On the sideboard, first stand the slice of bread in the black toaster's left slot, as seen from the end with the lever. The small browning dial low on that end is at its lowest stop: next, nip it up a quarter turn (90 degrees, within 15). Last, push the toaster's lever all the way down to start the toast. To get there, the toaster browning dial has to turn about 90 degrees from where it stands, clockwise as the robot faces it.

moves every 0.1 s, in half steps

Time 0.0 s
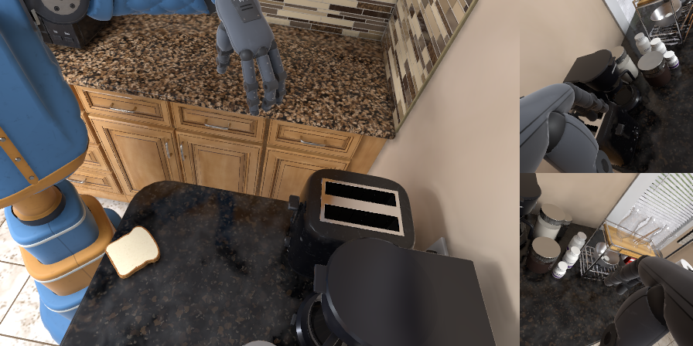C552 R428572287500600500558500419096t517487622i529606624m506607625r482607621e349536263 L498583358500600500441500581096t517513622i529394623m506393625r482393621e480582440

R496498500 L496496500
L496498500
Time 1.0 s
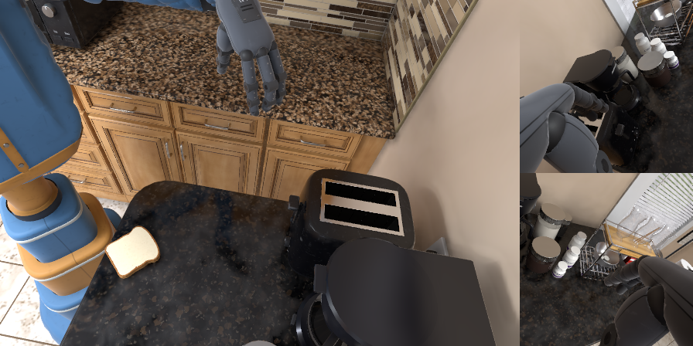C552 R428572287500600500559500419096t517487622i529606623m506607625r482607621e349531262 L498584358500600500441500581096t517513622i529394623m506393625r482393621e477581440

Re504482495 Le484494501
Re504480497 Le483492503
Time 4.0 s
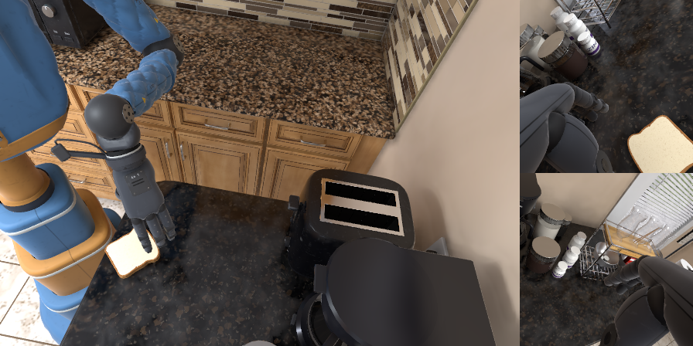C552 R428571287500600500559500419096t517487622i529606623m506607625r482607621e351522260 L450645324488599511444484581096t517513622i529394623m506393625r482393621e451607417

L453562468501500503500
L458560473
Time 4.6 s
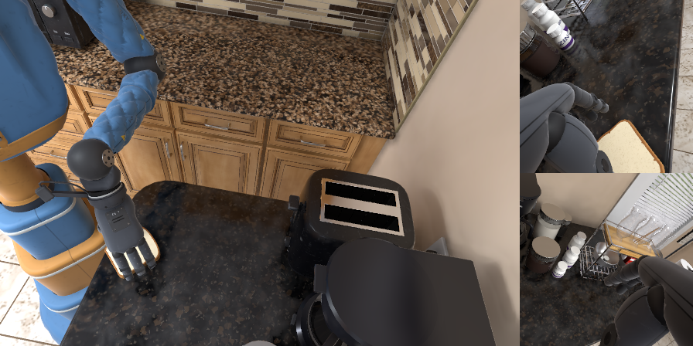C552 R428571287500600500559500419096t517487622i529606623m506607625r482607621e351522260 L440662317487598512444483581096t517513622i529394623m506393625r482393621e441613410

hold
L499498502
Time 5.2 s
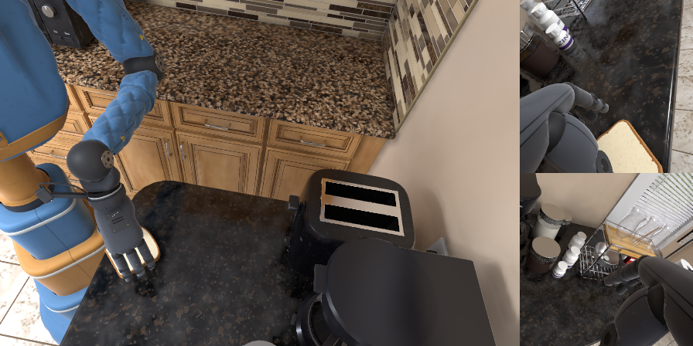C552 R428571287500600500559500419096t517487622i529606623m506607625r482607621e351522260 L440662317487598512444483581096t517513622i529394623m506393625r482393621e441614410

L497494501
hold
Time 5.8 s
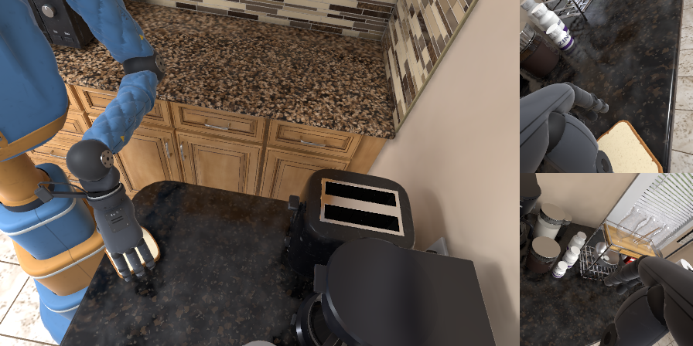C552 R428571287500600500559500419096t517487622i529606623m506607625r482607621e350522260 L440662317487598512444483581096t517513622i529394623m506393625r482393621e441614410

L498508504
L498510504
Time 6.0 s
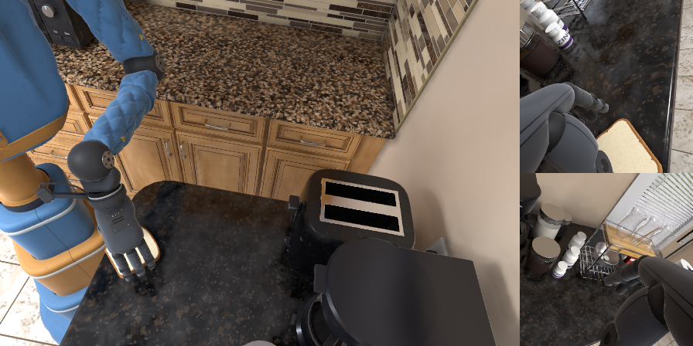C552 R428571287500600500559500419096t517487622i529606623m506607625r482607621e350522260 L440663317487598512444483581096t517513622i529394623m506393625r482393621e441614410

L498510504
L498508504
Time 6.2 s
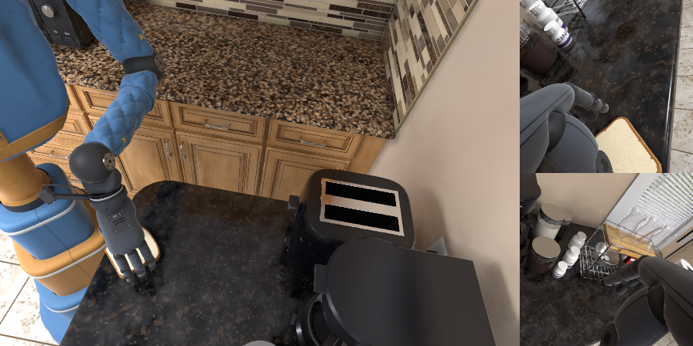C552 R428571287500600500559500419096t517487622i529606623m506607625r482607621e350522260 L440665317487598512444483581096t517513622i529394623m506393625r482393621e440614410

L498508504
L498508504
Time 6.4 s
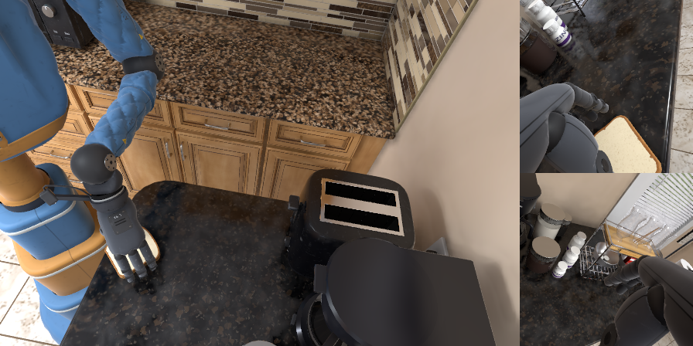C552 R428571287500600500559500419096t517487622i529606623m506607625r482607621e350522260 L440666318487598512444483581096t517513622i529394623m506393625r482393621e440614411

L498508504
L498510504
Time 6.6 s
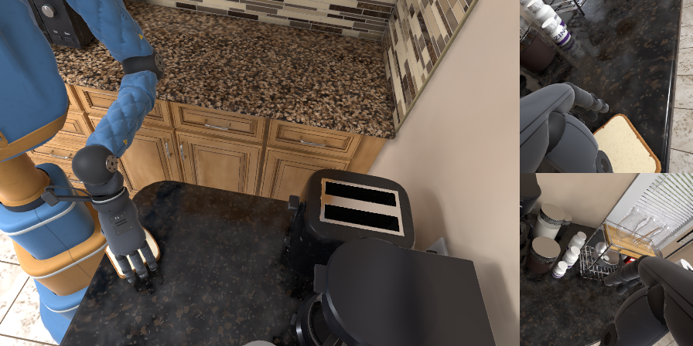C552 R428571287500600500559500419096t517487622i529606623m506607625r482607621e350522260 L440667318487598512444483581096t517513622i529394623m506393625r482393621e440614411

L499510502500498500500
L499508502
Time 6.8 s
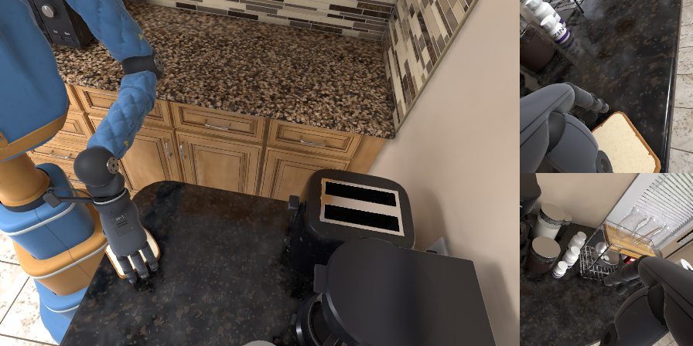C552 R428571287500600500559500419096t517487622i529606623m506607625r482607621e350522260 L441668318487598512444483581096t517513622i529394623m506393625r482393621e440614411

L498506504
hold
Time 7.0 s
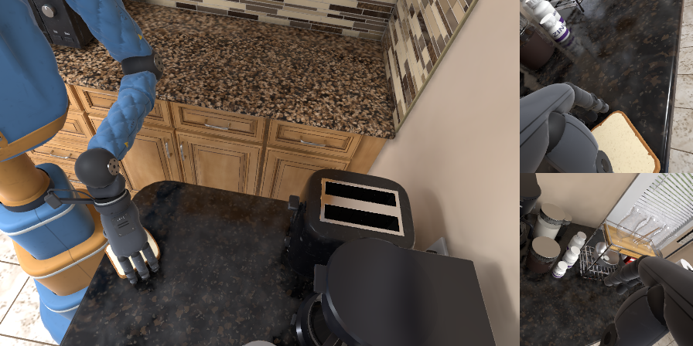C552 R428571287500600500559500419096t517487622i529606623m506607625r482607621e350522260 L441669318487598511443483581096t517513622i529394623m506393624r482393621e439614411

L497498501
hold
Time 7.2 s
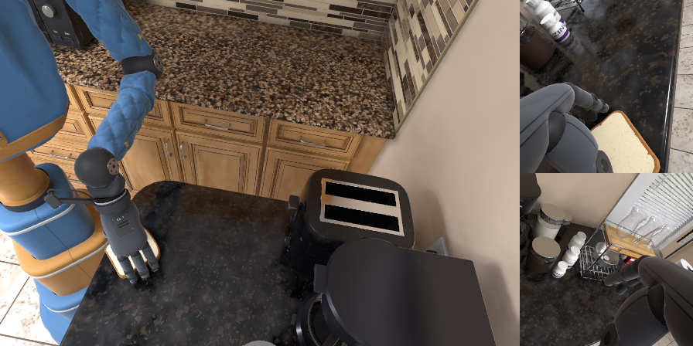C552 R428571287500600500559500419096t517487622i529606623m506607625r482607621e350522260 L441669318487599511443483581096t517513622i529394623m506393624r482393621e439614411

hold
hold
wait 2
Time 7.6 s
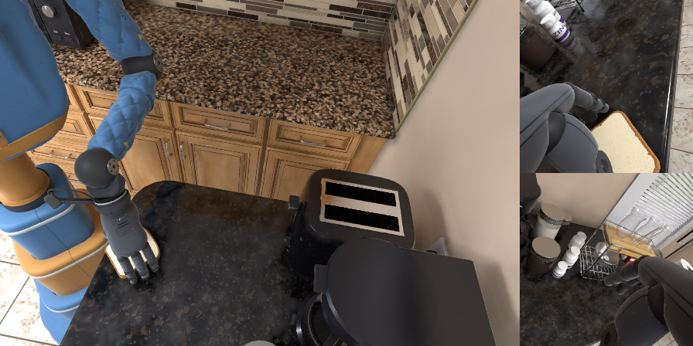C552 R428571287500600500559500419096t517487622i529606623m506607625r482607621e351522260 L441669318487598511443483581096t517513622i529394623m506393624r482393621e439614411

L491496514499496502500
L485496522501490503500
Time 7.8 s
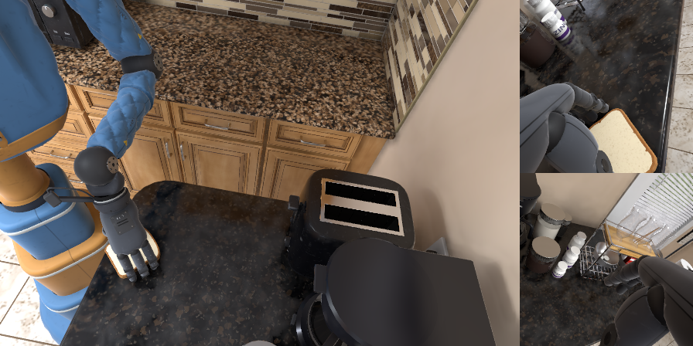C552 R428571287500600500559500419096t517487622i529606623m506607625r482607621e351522260 L440669320486598511442483579096t517513622i529394623m506393624r482393621e439614412

L488496521502484501500
L490498515500482500500
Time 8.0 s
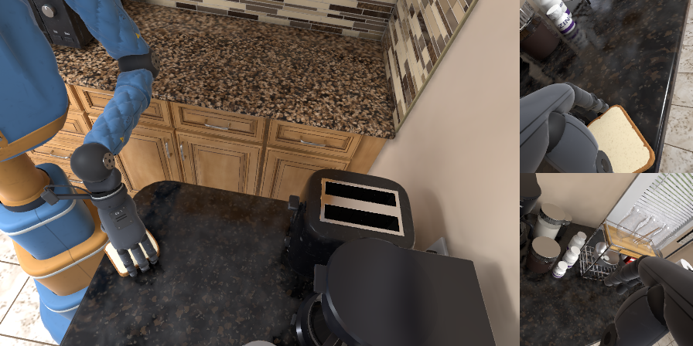C552 R428571287500600500559500419096t517487622i529606623m506607625r482607621e350522260 L439669322485598511437482575096t517513622i529394623m506393625r482393621e437614414

L492498512500480500500
L490498511500480500500
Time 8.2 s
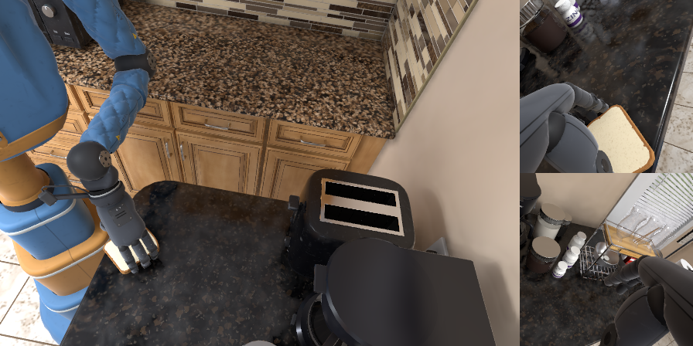C552 R428571287500600500559500419096t517487622i529606623m506607625r482607621e350522260 L438669323484598509431482570096t517513622i529394623m506393624r482393621e434615415

L490498511500480500500
L490498511500480500500
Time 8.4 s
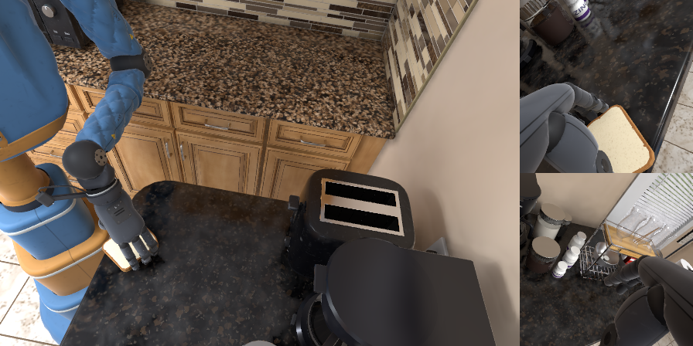C552 R428571287500600500559500419096t517487622i529606623m506607625r482607621e350522260 L437669324483598508426482565096t517513622i529394623m506393624r482393621e431616415

L490498511501480498500
L490498511501480498500
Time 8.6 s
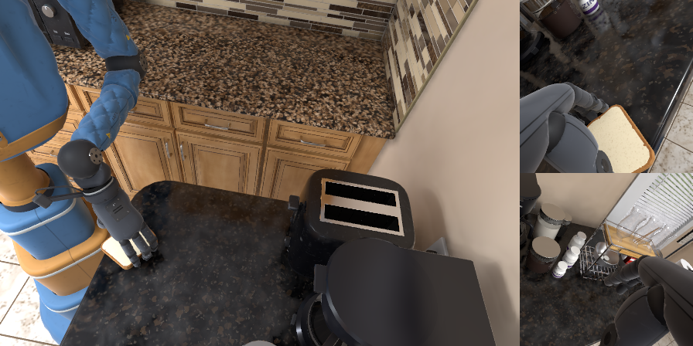C552 R428571287500600500559500419096t517487622i529606623m506607625r482607621e351522260 L436669325483598507421482559096t517513622i529394623m506393624r482393621e428616416

L488498510500480500500
L489498508500480500500
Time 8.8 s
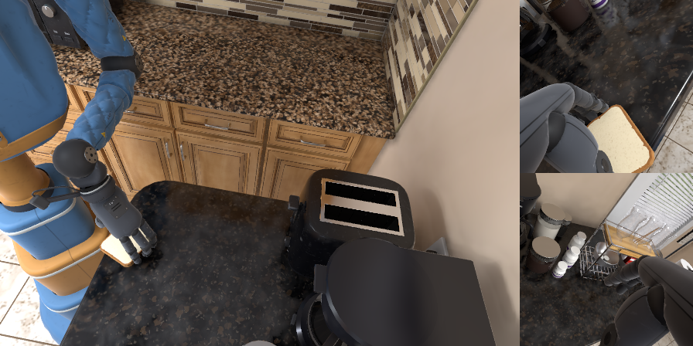C552 R428571287500600500559500419096t517487622i529606623m506607625r482607621e351522260 L435669326483598505417482553096t517513622i529394623m506393624r482393621e425617416

L489498508500480500500
L488498510500480500500
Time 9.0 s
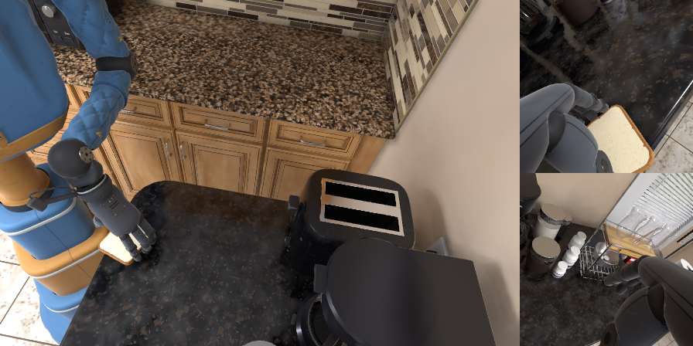C552 R428571287500600500559500419096t517487622i529606623m506607625r482607621e351522260 L434669327482598504413482546096t517513622i529394623m506393625r482393621e422617416

L487498509500480500500
L488498510500480500500
